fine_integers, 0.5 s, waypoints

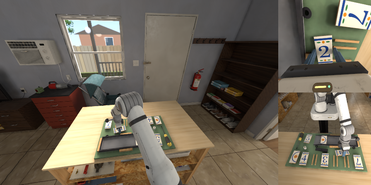R 635 225 31, 11 -1 -99, 98 17 11, 58. Camera 14 136 749, 87 -14 -48, -16 -99 0
63478,22519,3085,19701,23288,952,5791

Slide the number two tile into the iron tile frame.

63482,22424,4532,19699,23290,951,4514
